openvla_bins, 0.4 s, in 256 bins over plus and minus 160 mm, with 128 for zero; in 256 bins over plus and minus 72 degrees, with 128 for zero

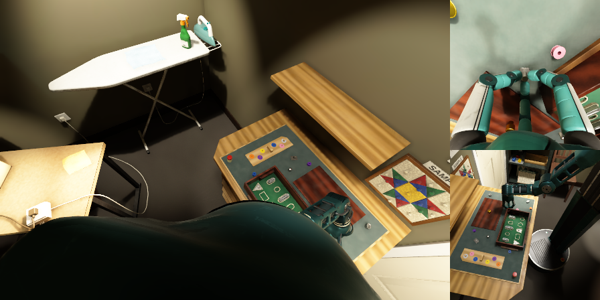R 427 351 820, -6 54 84, -74 -59 32, 12, tips 0 -15 151, 12 7 151, -12 7 151. Base. Camera 917, 0 -52 -86

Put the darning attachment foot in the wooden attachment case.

128 128 129 128 128 128 10 128 130 129 126 127 129 130 127 129 128 128 128
